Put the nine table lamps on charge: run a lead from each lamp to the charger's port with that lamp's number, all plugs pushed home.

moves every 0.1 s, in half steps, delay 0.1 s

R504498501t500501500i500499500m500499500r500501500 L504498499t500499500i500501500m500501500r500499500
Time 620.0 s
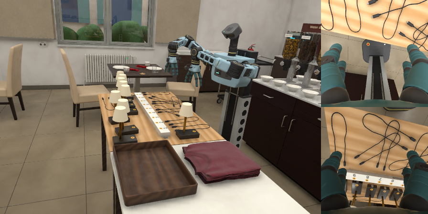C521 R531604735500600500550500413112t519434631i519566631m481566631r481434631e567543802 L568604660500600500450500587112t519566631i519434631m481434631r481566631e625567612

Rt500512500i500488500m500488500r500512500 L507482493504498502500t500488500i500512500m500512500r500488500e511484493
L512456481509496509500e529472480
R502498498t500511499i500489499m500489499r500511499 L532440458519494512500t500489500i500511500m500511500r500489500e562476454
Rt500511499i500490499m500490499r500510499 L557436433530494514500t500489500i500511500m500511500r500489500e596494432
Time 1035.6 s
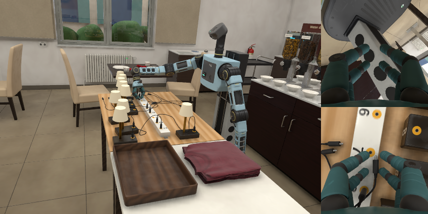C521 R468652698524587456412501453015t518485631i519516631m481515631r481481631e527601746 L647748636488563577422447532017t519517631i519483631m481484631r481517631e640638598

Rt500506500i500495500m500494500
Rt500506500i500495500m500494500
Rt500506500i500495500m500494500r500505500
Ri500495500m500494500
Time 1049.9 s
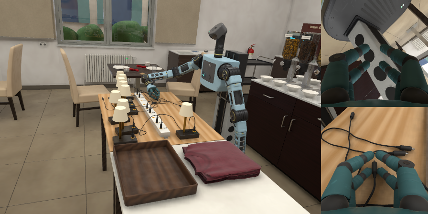C521 R503656723553553434422500438003t518491631i519510631m481513632r481487632e547613778 L647748636488563577422447532017t519517631i519483631m481484631r481517631e640638597

R502446500m500494499r500506499
R504456501m500494498r500506498
R502472500r500507498
Rm500493497r500507497
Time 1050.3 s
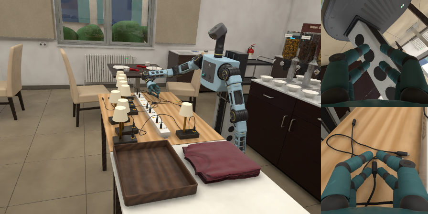C521 R504650723553553434422500438004t518490631i519510631m481512633r481487633e547611780 L647748636488563577422447532017t519517631i519483631m481484631r481517631e640638597

hold
R502498500m500492497r500508497
Rr500508496
R502494500m500492496
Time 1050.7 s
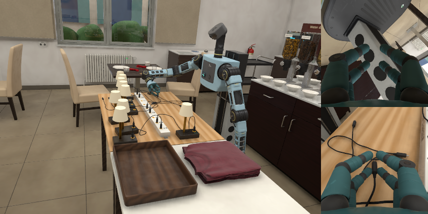C521 R504649723553553434422500438004t518490631i519510631m481512632r481488632e547611780 L647748636488563577422447532017t519517631i519483631m481484631r481517631e640638597

R503474494503504504500m500491496r500509496
R504452488509510507500
R503440478518516514500m500491496r500510496
R500438470526520519500m500490496
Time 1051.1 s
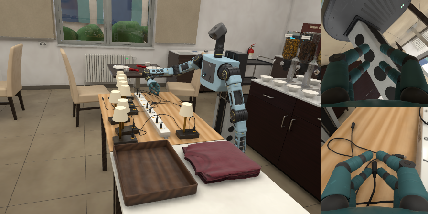C521 R503644722548558434419500441004t518490631i519510631m481512632r481488632e549608783 L647748636488563577422447532017t519517631i519483631m481484631r481517631e640638597

R491446459531518522500
R482456449535514525500r500511496
R469470444539506525500r500511495
R459480440541500527500m500489495r500512495
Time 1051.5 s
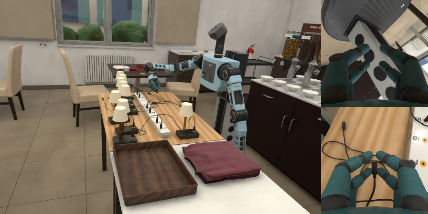C521 R501637715535575444415500447004t518490631i519510631m481512632r481488632e547605784 L647748636488563577422447532017t519517631i519483631m481484631r481517631e640638597

R452488437541494527500
R448494437541490529500m500488495r500512495
R447496439541488529500
R445498440540488531500r500513495
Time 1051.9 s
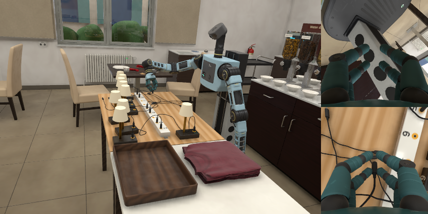C521 R493636707527588461417501444004t518490631i519510631m481512631r481488631e539604775 L647748636488563577422447532017t519517631i519483631m481484631r481517631e640638597

R447498443538488531500m500487495 L502500500
R449498445538488533500
R454500452538488533500r500514494
R459500456538488533500
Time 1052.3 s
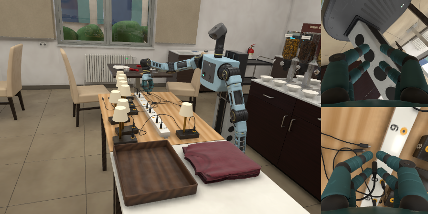C521 R483637697512598485421500438004t518490631i519510631m481512631r481488632e529600759 L647748636488563577422447532017t519517631i519483631m481484631r481517631e640638597

R464502465538488535500m500486494
R470504470538488535500r500515494
R477510477534486533500
R482516484530488530500m500485494e492486469
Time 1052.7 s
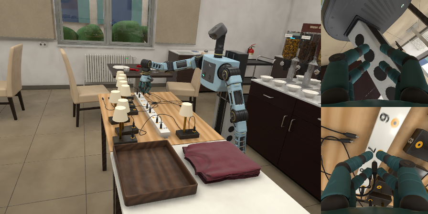C521 R477637692495600505425500433004t518490631i519510631m481512631r481488632e526597749 L647748636488563577422447532017t519517631i519483631m481484631r481517631e640638597

R485524492525488525500r500515493
R488528496520490521500r500516493
R492524499
Rm500484493
